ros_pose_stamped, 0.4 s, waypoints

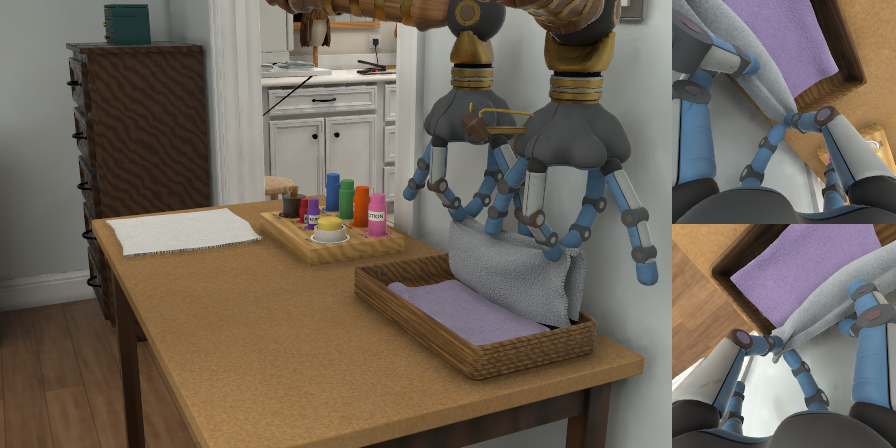R 781 -289 129, 0 0 -100, 98 18 0, 6, tips 0 -16 176, 116 0 177, 2 10 173, -116 0 177. L 777 -83 127, 0 0 -100, -98 -18 0, 2, tips 0 13 175, 116 0 177, 1 -8 173, -127 0 173. Base. Camera 162 -975 408, 40 88 -27, 91 -41 0
right_pose: {position: {x: 0.7809, y: -0.2889, z: 0.1290}, orientation: {x: -0.641, y: -0.767, z: -0.001, w: 0.001}}
right_gripper: {position: 0.0062}
right_thumb: {thumb_x: 0.0000, thumb_y: -0.0156, thumb_z: 0.1760}
right_index: {index_x: 0.1162, index_y: 0.0004, index_z: 0.1766}
right_middle: {middle_x: 0.0016, middle_y: 0.0102, middle_z: 0.1731}
right_ring: {ring_x: -0.1158, ring_y: 0.0001, ring_z: 0.1769}
left_pose: {position: {x: 0.7774, y: -0.0832, z: 0.1266}, orientation: {x: 0.768, y: -0.640, z: -0.002, w: 0.000}}
left_gripper: {position: 0.0016}
left_thumb: {thumb_x: 0.0000, thumb_y: 0.0128, thumb_z: 0.1747}
left_index: {index_x: 0.1158, index_y: -0.0002, index_z: 0.1766}
left_middle: {middle_x: 0.0010, middle_y: -0.0084, middle_z: 0.1727}
left_ring: {ring_x: -0.1268, ring_y: -0.0001, ring_z: 0.1725}
base: {forward: 0.0000, left: 0.0000, turn_left: 0.000}

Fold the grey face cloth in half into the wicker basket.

right_pose: {position: {x: 0.7769, y: -0.2884, z: 0.1142}, orientation: {x: -0.641, y: -0.767, z: -0.001, w: 0.000}}
right_gripper: {position: 0.0000}
right_thumb: {thumb_x: 0.0000, thumb_y: -0.0075, thumb_z: 0.1714}
right_index: {index_x: 0.1167, index_y: 0.0003, index_z: 0.1764}
right_middle: {middle_x: -0.0002, middle_y: 0.0018, middle_z: 0.1680}
right_ring: {ring_x: -0.1155, ring_y: 0.0001, ring_z: 0.1770}
left_pose: {position: {x: 0.7735, y: -0.0827, z: 0.1121}, orientation: {x: 0.768, y: -0.640, z: -0.001, w: 0.000}}
left_gripper: {position: 0.0000}
left_thumb: {thumb_x: 0.0000, thumb_y: 0.0063, thumb_z: 0.1708}
left_index: {index_x: 0.1154, index_y: -0.0003, index_z: 0.1768}
left_middle: {middle_x: 0.0000, middle_y: -0.0004, middle_z: 0.1677}
left_ring: {ring_x: -0.1295, ring_y: -0.0001, ring_z: 0.1707}
base: {forward: 0.0000, left: -0.0001, turn_left: 0.000}
